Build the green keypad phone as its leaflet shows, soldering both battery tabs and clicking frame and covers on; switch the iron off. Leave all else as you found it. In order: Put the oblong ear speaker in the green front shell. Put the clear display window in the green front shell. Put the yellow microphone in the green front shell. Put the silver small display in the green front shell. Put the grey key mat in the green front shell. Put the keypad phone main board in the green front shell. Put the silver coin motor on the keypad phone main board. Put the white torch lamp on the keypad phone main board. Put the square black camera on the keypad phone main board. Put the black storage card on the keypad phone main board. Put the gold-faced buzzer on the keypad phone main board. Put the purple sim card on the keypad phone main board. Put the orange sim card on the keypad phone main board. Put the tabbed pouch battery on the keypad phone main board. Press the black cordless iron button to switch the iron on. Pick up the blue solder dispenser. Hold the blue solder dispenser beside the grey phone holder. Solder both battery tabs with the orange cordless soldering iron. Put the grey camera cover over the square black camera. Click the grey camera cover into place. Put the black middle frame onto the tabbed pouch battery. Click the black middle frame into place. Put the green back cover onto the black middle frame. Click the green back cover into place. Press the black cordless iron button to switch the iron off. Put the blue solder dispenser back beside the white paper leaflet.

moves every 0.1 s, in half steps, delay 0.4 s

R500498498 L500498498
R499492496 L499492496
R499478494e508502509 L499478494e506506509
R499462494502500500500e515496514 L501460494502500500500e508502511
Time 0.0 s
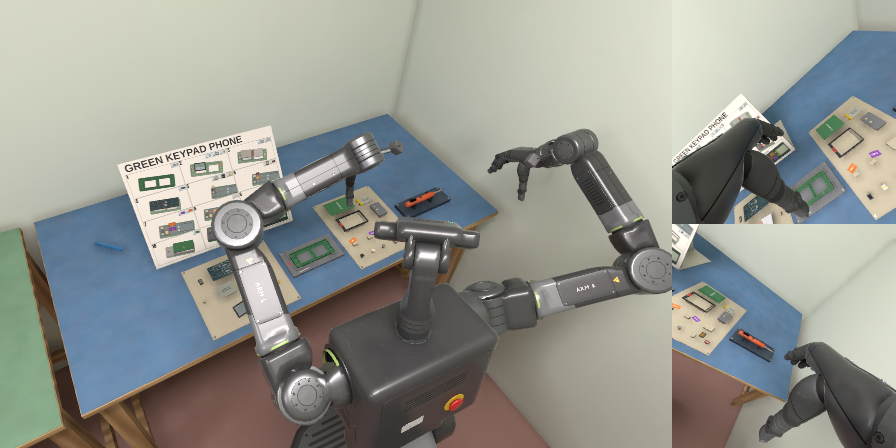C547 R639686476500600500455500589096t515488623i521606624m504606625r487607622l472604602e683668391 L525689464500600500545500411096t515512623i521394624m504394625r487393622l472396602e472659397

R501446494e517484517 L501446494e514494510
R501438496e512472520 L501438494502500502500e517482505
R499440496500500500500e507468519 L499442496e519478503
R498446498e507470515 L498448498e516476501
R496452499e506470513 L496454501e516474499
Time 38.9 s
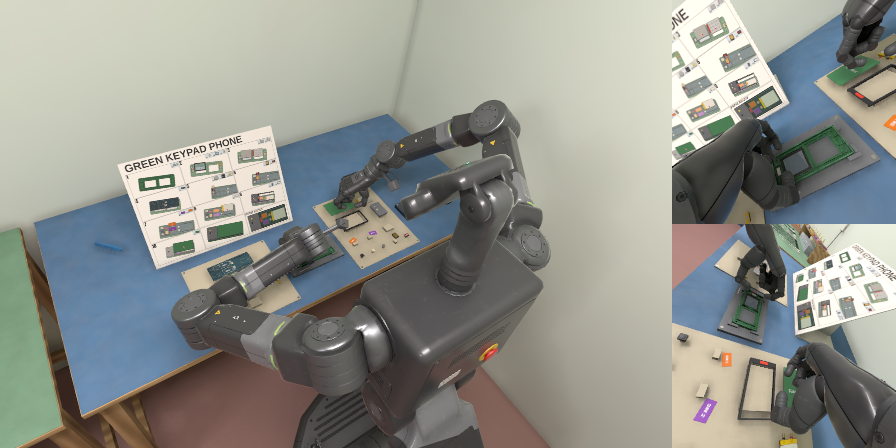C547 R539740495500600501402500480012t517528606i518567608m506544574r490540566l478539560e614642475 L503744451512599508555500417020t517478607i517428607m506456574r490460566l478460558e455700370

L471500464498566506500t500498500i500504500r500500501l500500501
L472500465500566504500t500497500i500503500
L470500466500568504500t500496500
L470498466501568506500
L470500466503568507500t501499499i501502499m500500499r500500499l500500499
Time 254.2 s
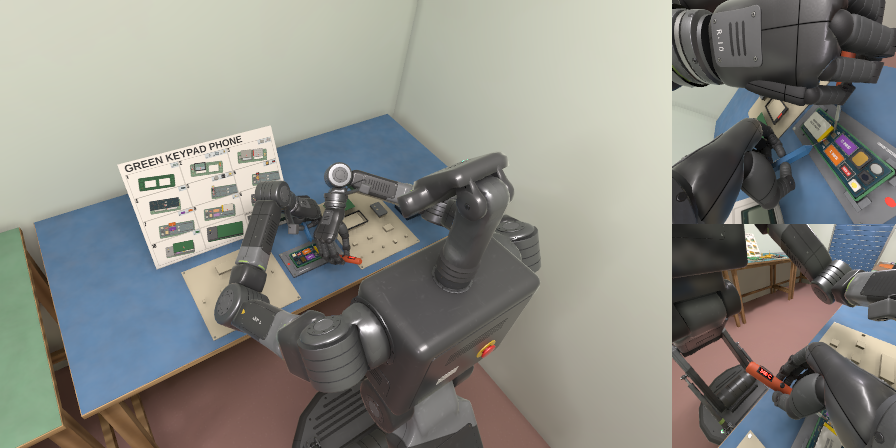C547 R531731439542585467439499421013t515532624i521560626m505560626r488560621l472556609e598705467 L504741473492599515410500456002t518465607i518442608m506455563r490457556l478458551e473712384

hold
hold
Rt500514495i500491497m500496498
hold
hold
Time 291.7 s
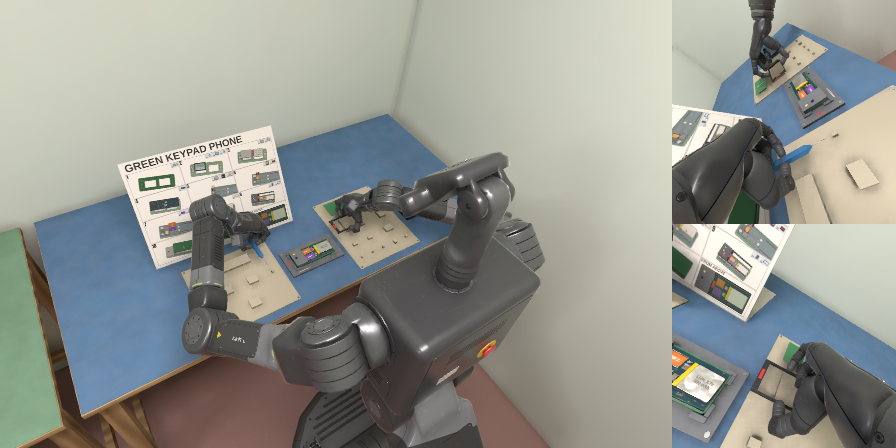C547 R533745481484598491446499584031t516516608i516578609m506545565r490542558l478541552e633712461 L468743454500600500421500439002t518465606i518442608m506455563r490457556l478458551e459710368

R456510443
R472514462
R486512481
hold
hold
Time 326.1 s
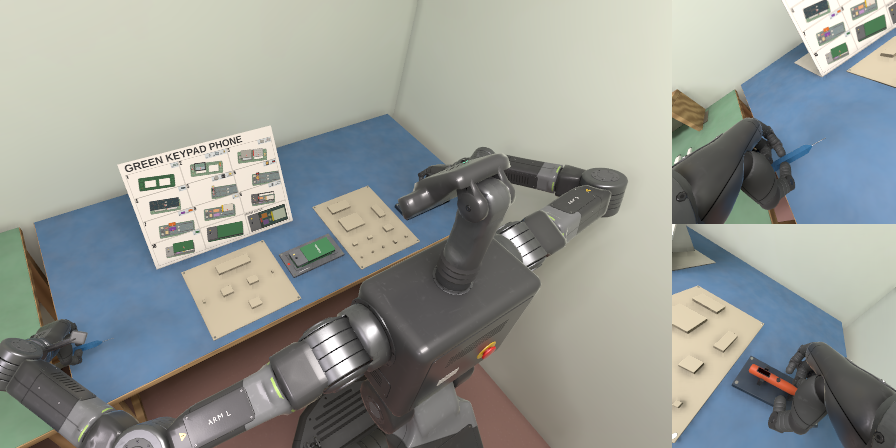C547 R601732509486599491447500585022t517521606i516573608m506544574r490540566l479539560e680663446 L382738368518598508540500408002t518465606i518442608m506455563r490457556l478458551e449693306

B500501498
B499507491
B498515478
B497525464
B496534452
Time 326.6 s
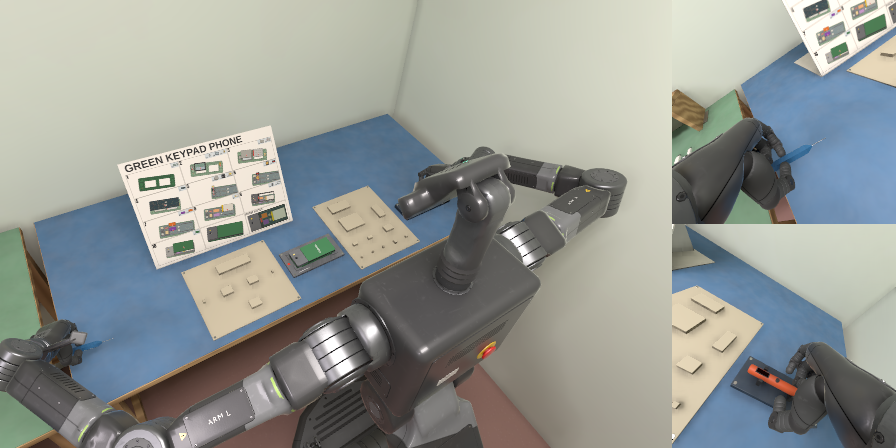C547 R601732509485598491447500585022t517521606i516573608m506544574r490540566l479539560e679663446 L382738368518598507540500408002t518465606i518442608m506455563r490457556l478458551e449693306

B495541442
B495547433
B496551426
B496554422
B495555421
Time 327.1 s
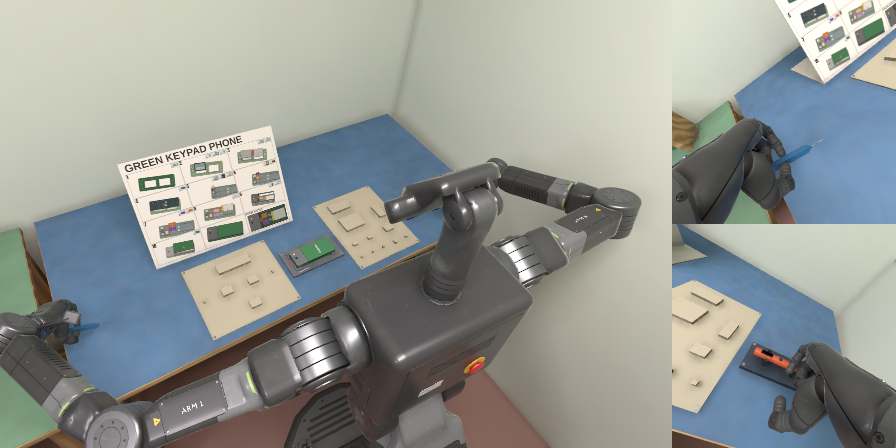C547 R609733498484598492457500590022t517521606i516573608m506544574r490540566l479539560e679663429 L376738382518598505529500404002t518465606i518442608m506455563r490457556l478458551e437693312

B495555422
B496552425
B496548431
R504502504500500500500 B496543438
B496537447
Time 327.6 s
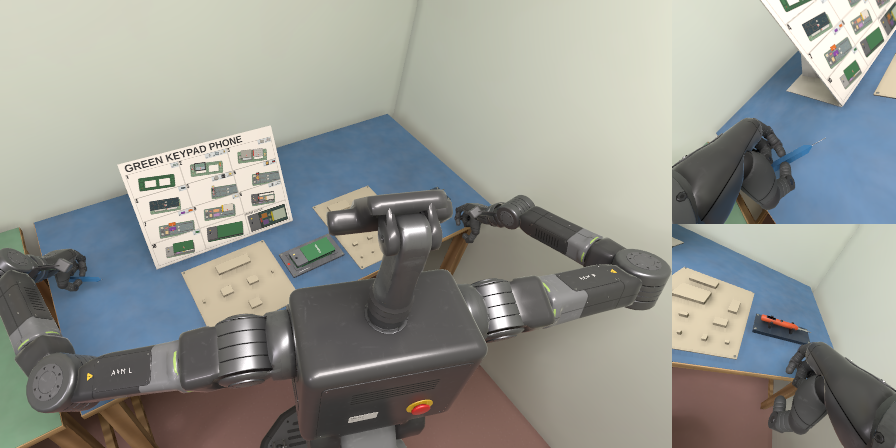C547 R621732466483598497483500599022t517521606i516573608m506544574r490540566l479539560e671663383 L365738418519598500502500400002t518465606i518442608m506455563r490457556l478458551e407693333

B497527460
B497518473
B498509487
hold
R504502500
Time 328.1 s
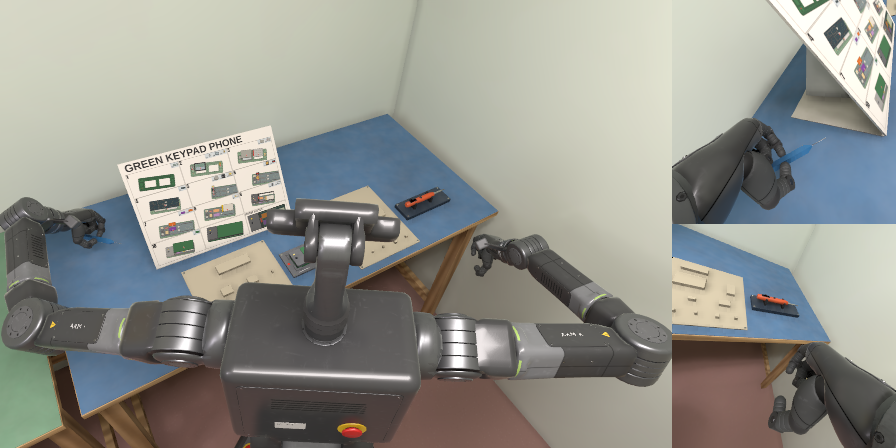C547 R624732441483599501504500600022t517521606i516573608m506544574r490540566l479539560e653663344 L364738447519598496481500402002t518465606i518442608m506455563r490457556l478458551e385693359

hold
hold
hold
hold
hold
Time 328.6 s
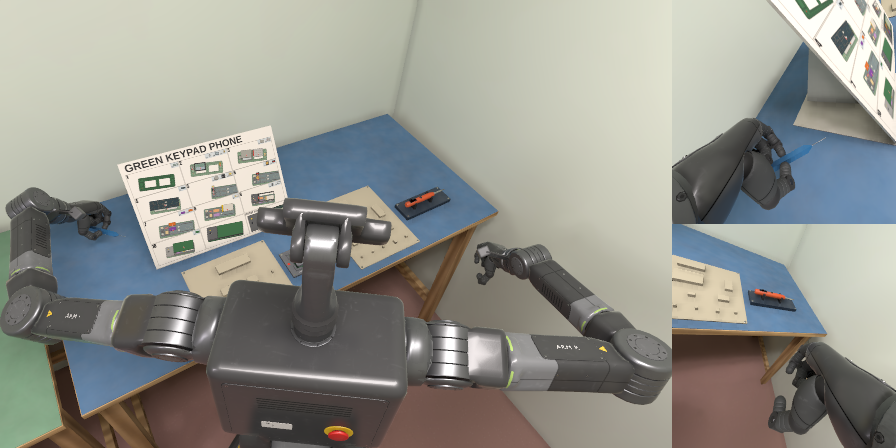C547 R624733435483599502509500600022t517521606i516573608m506544574r490540566l479539560e649663337 L365738454518598495476500403002t518465606i518442608m506455563r490457556l478458551e381693365

hold
L500520500
L498542498
L498560496500498500500
L498560496
L500552496
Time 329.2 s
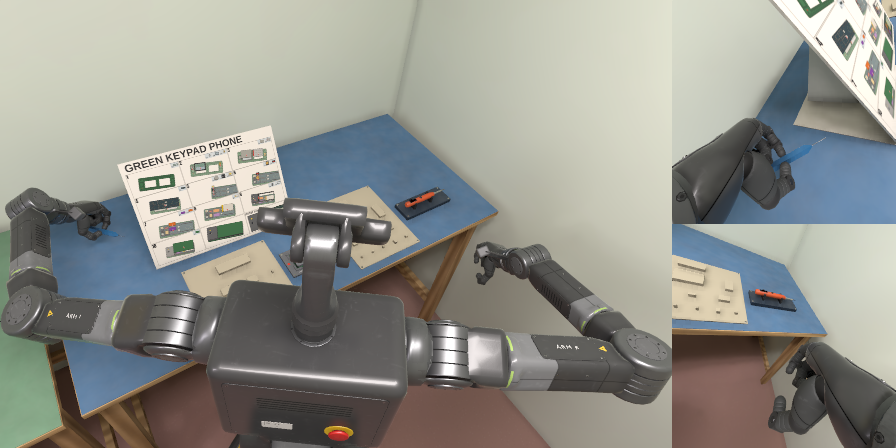C547 R624733435483599502509500600022t517521606i516573608m506544574r490540566l479539560e649663337 L365738454518598495476500403002t518465606i518442608m506455563r490457556l478458551e381693365

L500536498
L500518500
hold
Lt499495498
hold
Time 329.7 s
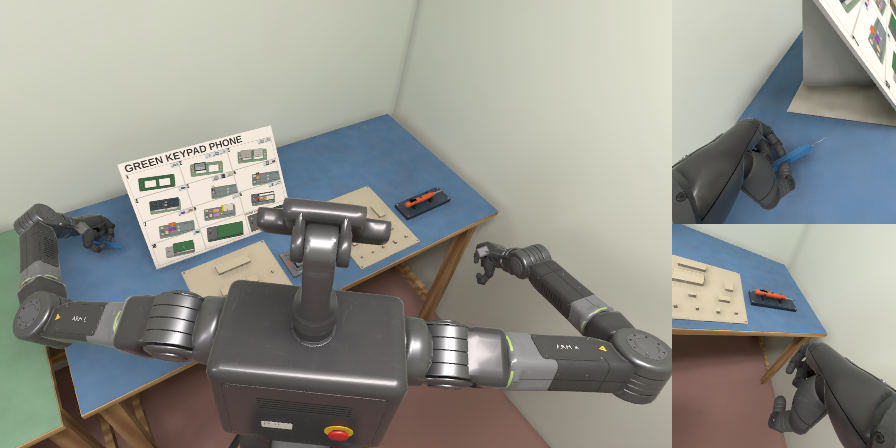C547 R624733435483599502509500600022t517521606i516573608m506544574r490540566l479539560e649663337 L364751453519598496477500403002t518465606i518442608m506455563r490457556l478458551e383698365

hold
hold
hold
L502500502
hold
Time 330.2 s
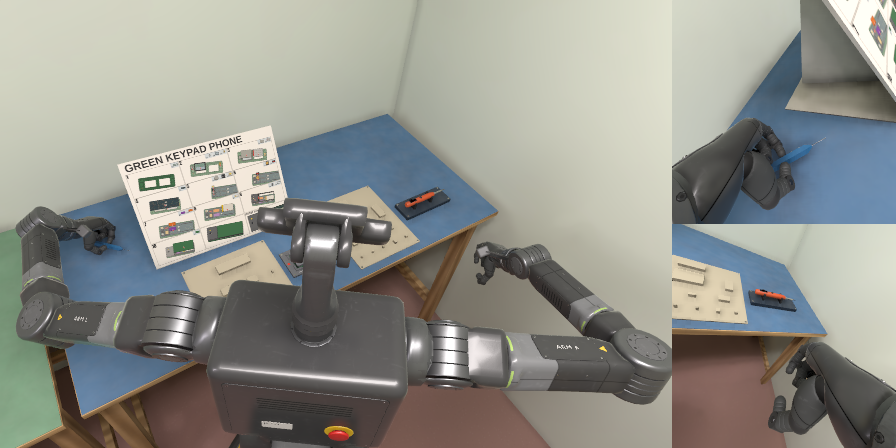C547 R624733435483599502509500600022t517521606i516573608m506544574r490540566l479539560e649663337 L364752453519598496477500403002t517465606i518442608m506455563r490457556l478458551e384699366

hold
Lt500497499i501504498
Lt501500500i500501500
Lt500501500i500499500
Lt500502500i500498500
Lt500503500i500497500
Lt500503500i500497500
Lt500503500
Lt500501500i499497500m500501505r500501502l500501504
L500494502m500502507r500502506l500501503
L500486502m500501507r500500505l501502506
L500474500m500500506r500501503l500501503
L500466500r500500502l500500503
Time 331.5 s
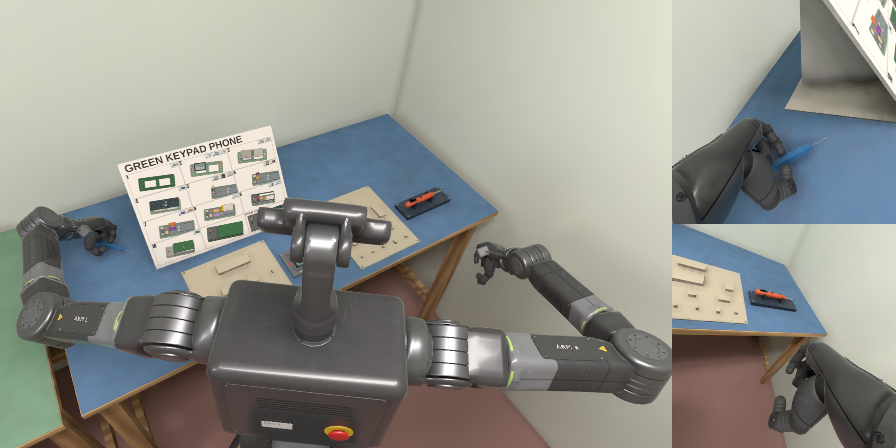C547 R624733435483599502509500600022t517521606i516573608m506544574r490540566l479539560e649663337 L364753453519598496477500403007t518469606i518439608m506455563r490457556l478458551e384700366

L502468500m500499503r500500502l500500502
Lr500500502l501501502
Lr500500502l501500501
Lr500500502l501500501
Lr500500502
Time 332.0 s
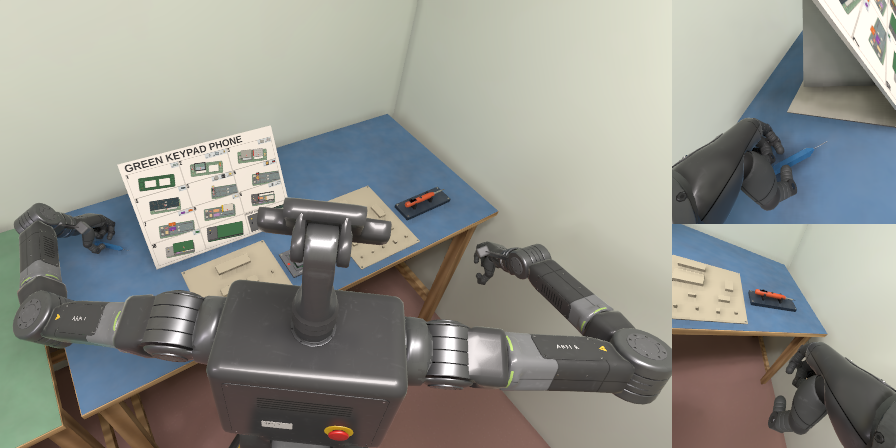C547 R624733435483599502509500600022t517521606i516573608m506544574r490540566l479539560e649663337 L364749454518598496477500403008t518470606i518436608m507457573r490459562l478460557e383698365

R500496500t500498500i500503499 L500494498t500503500i500497500r500501501
R500480500t499496500i499504499 L499478488t499508501i499492500
R502460500 L496458474t498511501i498488500
R502448500i500501500 L497440452t498510501
R502450500 L496426434t499505500
R500466500 L497422424t500502499
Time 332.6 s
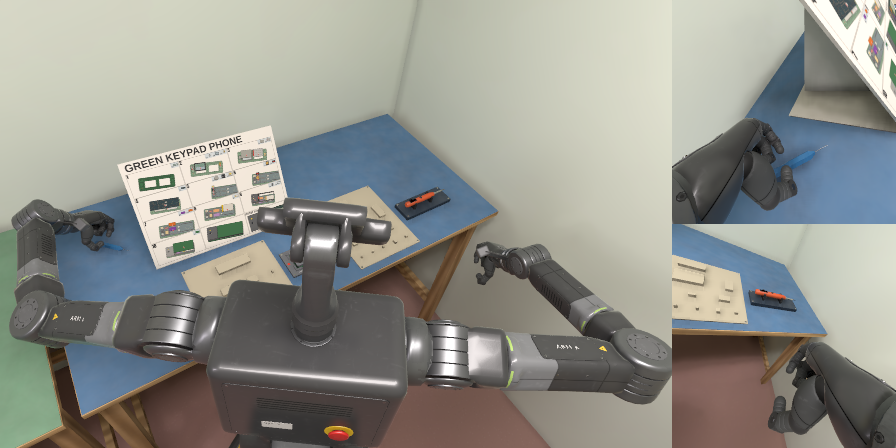C547 R624732435483599502509500600024t517520606i516574608m506544574r490540566l479539560e649663337 L364746453519598496477500403012t518472606i517434608m507456574r490460566l479461559e383697365

L497422424
L498434436
R502500502 L499448450
L500470470
L499486486
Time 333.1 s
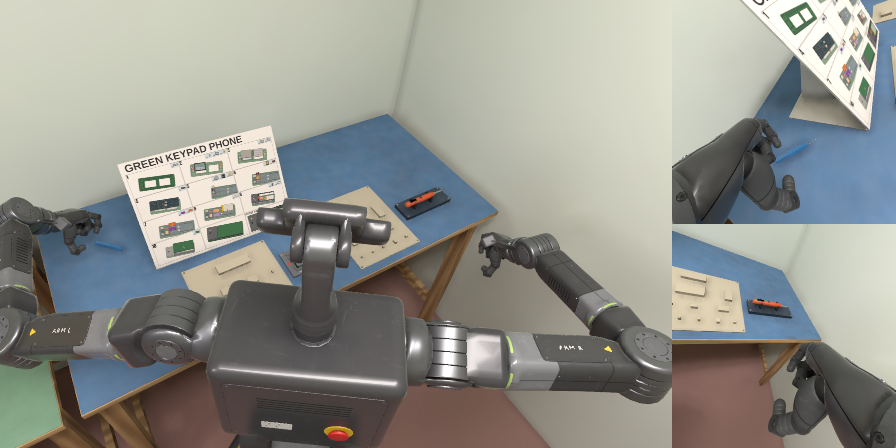C547 R624723435483599502509500600027t516517606i516576607m506544574r490540566l479539560e648658335 L363733442518598496478500403028t516483607i516423608m507456574r490460566l479461559e378690351

hold
hold
hold
hold
hold
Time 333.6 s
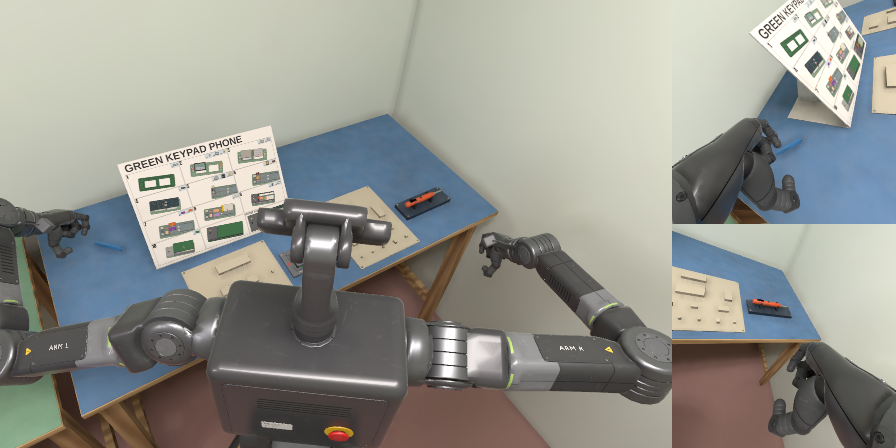C547 R624722435483599502509500600027t516517606i516576607m506544574r490540566l479539560e648658335 L363722431518598496478500403028t516483606i516423608m507456574r490460566l479461559e378692343

hold
hold
hold
hold
hold
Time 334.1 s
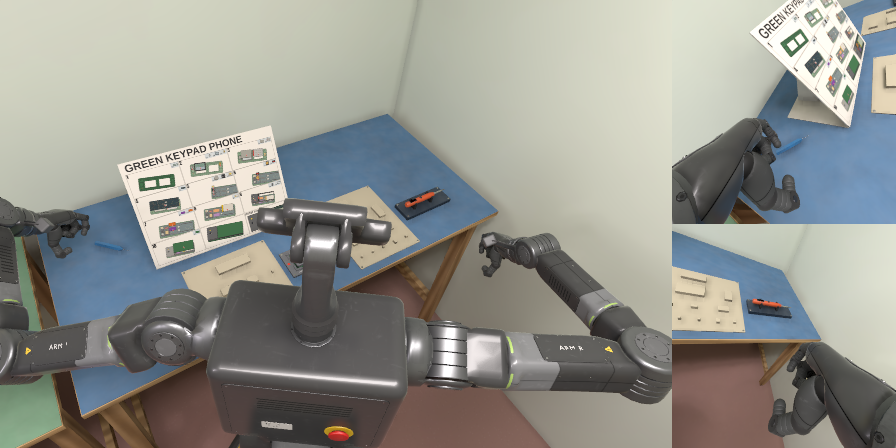C547 R624722435483599502509500600027t516517606i516576607m506544574r490540566l479539560e648658335 L363722431518598496477500403028t516483606i516423608m507456574r490460566l479461559e378692343

hold
hold
hold
hold
hold
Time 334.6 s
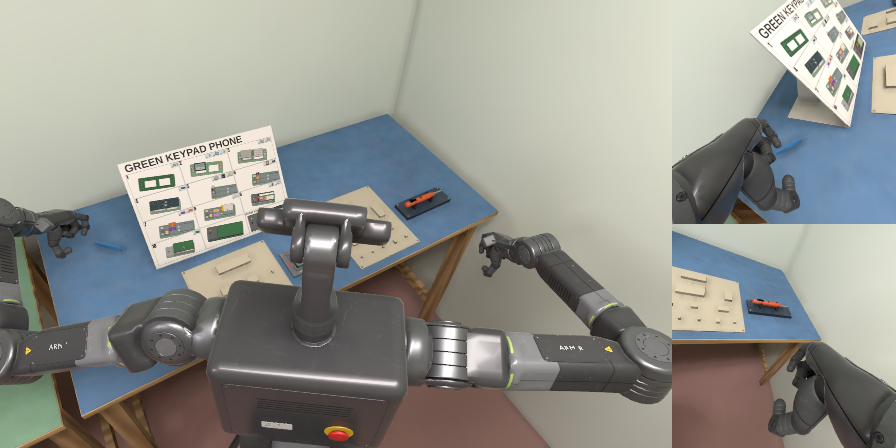C547 R624722435483599502509500600027t516517606i516576607m506544574r490540566l479539560e648658335 L363722431519598496477500403028t516483606i516423608m507456574r490460566l479461559e378692343

done
